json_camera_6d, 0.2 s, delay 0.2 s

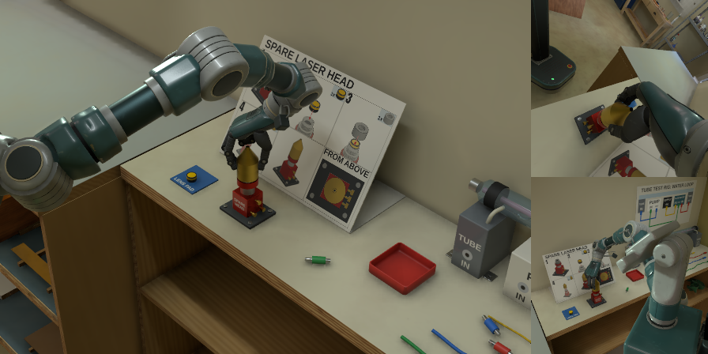R -37 -29 1879, 0 80 60, -98 -11 15, 39, tips 15 20 124, 24 74 125, 5 73 125, -10 43 56, -22 42 51. Base. Camera 1222, 1 -80 -59
{"arm": {"position": [-0.037, -0.029, 1.879], "rotation": [-0.186, 0.589, -0.787, -0.983, -0.112, 0.149], "gripper": 0.039, "thumb": [0.015, 0.020, 0.124], "index": [0.024, 0.074, 0.125], "middle": [0.005, 0.073, 0.125], "ring": [-0.010, 0.043, 0.056], "little": [-0.022, 0.042, 0.051]}, "base": [0.000, 0.000, 0.000]}

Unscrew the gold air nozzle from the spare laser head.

{"arm": {"position": [-0.037, -0.030, 1.879], "rotation": [0.262, 0.581, -0.770, -0.965, 0.152, -0.214], "gripper": 0.023, "thumb": [0.018, 0.052, 0.114], "index": [0.022, 0.056, 0.120], "middle": [0.005, 0.058, 0.121], "ring": [-0.011, 0.042, 0.056], "little": [-0.021, 0.042, 0.051]}, "base": [0.000, 0.000, 0.000]}
